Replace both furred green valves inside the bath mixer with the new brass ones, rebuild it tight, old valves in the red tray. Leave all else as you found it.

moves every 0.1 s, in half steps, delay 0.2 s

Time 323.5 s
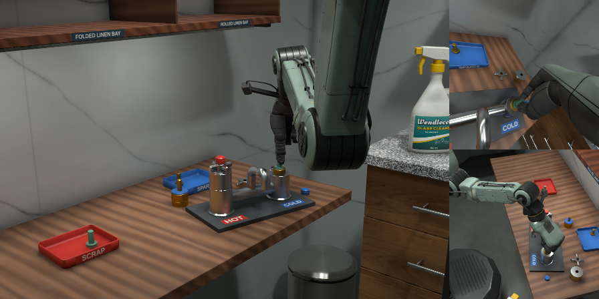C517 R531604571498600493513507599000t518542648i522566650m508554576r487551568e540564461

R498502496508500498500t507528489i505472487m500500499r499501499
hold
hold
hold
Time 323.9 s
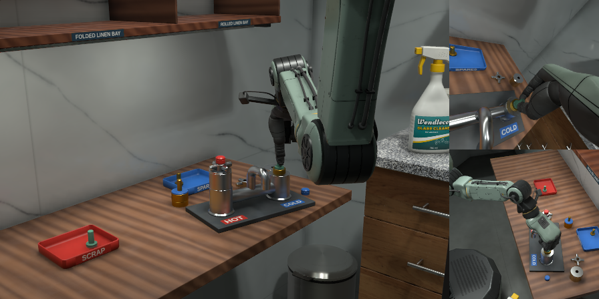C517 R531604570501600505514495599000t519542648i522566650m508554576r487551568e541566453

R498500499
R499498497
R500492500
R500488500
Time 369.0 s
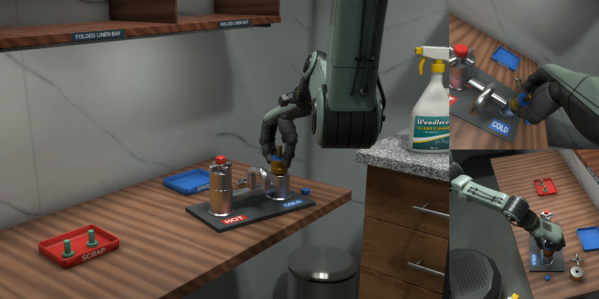C517 R530605570500600500453500588030t518531648i530580650m508580649r487551567e545554461

R500500500500556500500
R500498500501556498500
R500498500500556500500
R500500500500558500500
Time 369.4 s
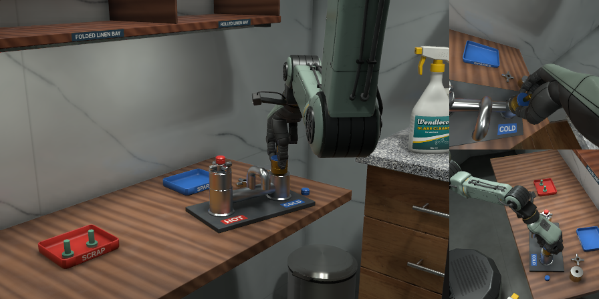C517 R530605570500600500495500600030t519531648i530580650m508580649r487552567e542555455

R500500500498558499500
R500498500498558499500
R500500500500562500500
R500500500500564500500
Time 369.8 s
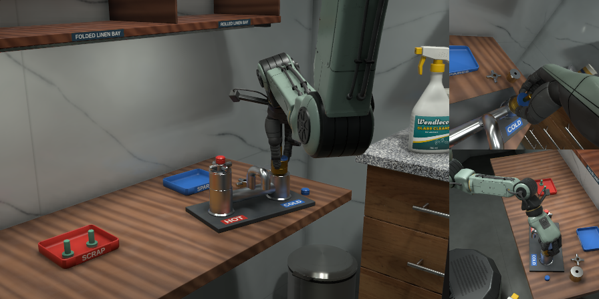C517 R530605570500600500538500593030t519531648i530580650m508580649r487552567e539555455

R500500500498568499500
R502500501498572499500
R501500498499574502500
R501500498499576502500
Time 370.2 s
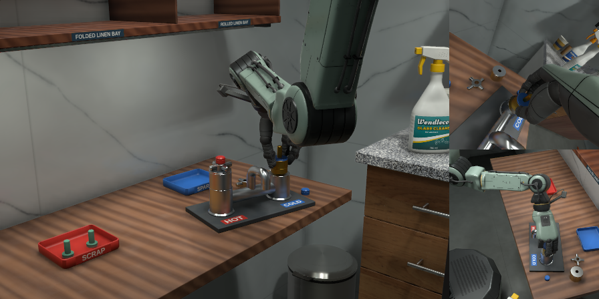C517 R530606570500600500579500562030t519531648i530580650m508580649r487552567e534553463

R501500498497578501500
R501500498498580499500
R501500498498580499500
R501500498499578502500
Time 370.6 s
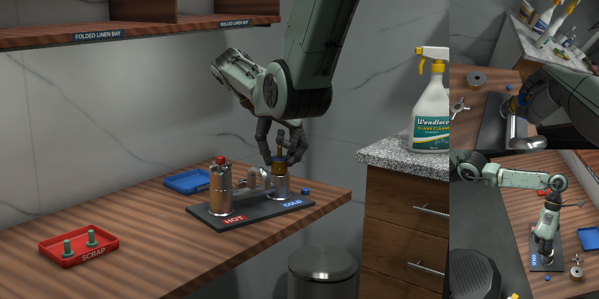C517 R530606570500600501600500507030t519531648i530580650m508580649r487552567e528546479

R501500498499574502500
R501500498499568502500
R501500498499562502500
R501498498499552502500
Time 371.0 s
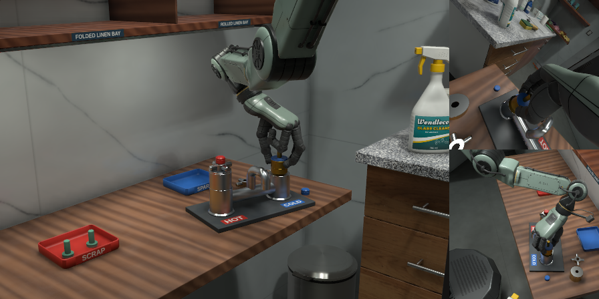C517 R530606570500600500587500451030t519531648i530580650m508580649r487552567e524533498

R501498498500538500500
R499498497500520500500
hold
hold
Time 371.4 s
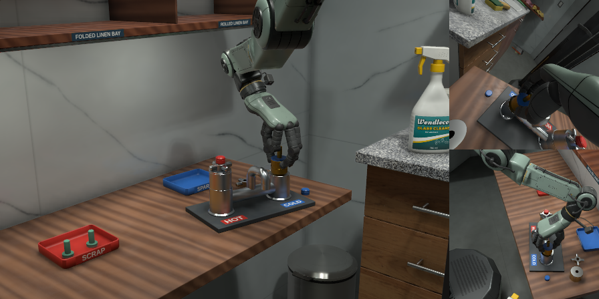C517 R531606570501600500565500424030t519531648i530580650m508580649r487552567e525520511

Rt504535488i498481495m500484494
R501500498500496500500t501509498i500496499m500496499
Rt500499500i500501500m500501500
hold
R500500500t500501500i499501500m500501500
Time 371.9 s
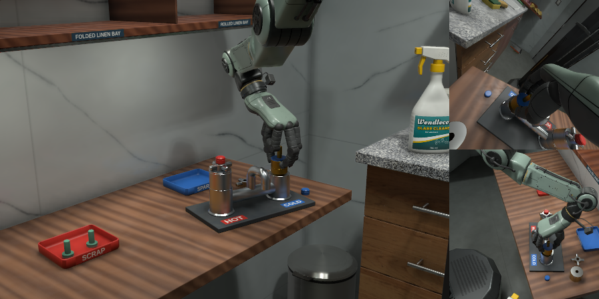C517 R531606570500600500564499423031t520530648i530580650m508580649r487552567e525519512

R500500500502494501500t500501500i500501500m500501500
R500500500502478501500t500499499i500504500m500504500
R498500499500460500500t499494499i500508500m500509500r500498504
R498500499500444500500i500507500m500509500r500499506
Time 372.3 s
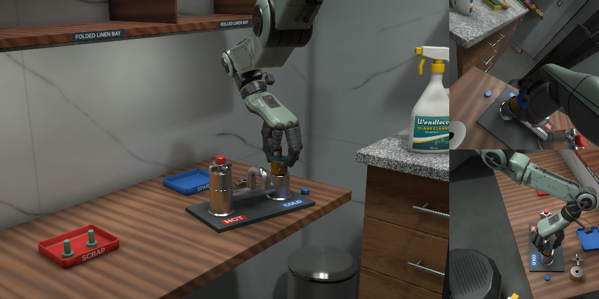C517 R531605570500600500566500425036t520527649i530582650m508582650r487552567e525520511

R500500500500434500500t500496500i500503500m500504500r500499508
R500502500501428498500t500500501m501499500r500499507
R500502500501424498500r500499506
R500500500500422500500t500502501r500499504
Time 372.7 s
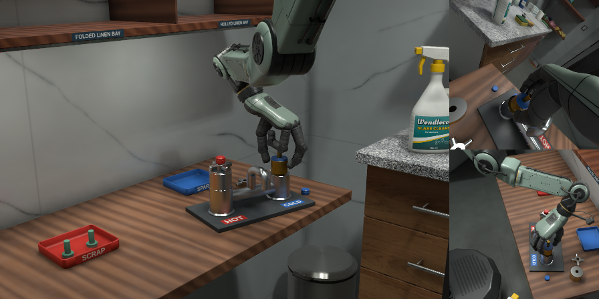C517 R530605570499600499590500456049t519522648i530589650m508591650r487550573e524533498

R500500500502422501500
R500500500503422499500i501500500
R500500500503422499500
R500500500502422501500
